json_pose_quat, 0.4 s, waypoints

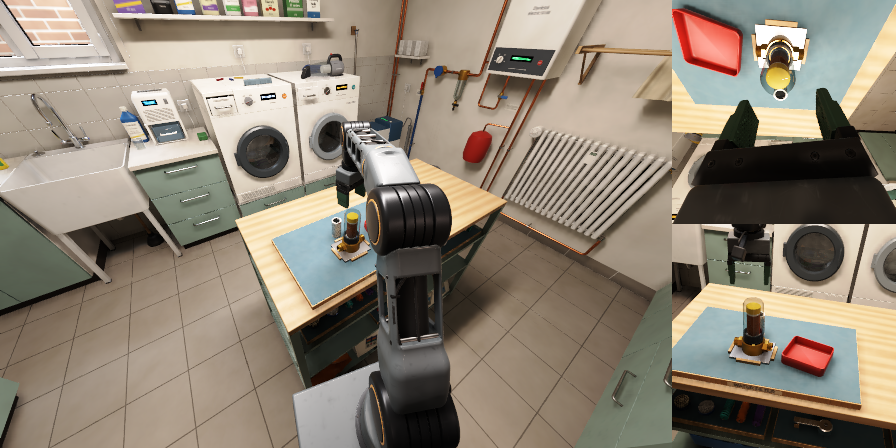R 558 -88 263, 0 0 -100, -49 87 0, 72. Camera 20 141 656, 72 -24 -65, -31 -95 0
{"arm": {"position": [0.558, -0.088, 0.263], "rotation": [0.001, -0.253, 0.967, -0.001], "gripper": 0.072}}

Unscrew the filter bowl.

{"arm": {"position": [0.565, -0.098, 0.189]}}
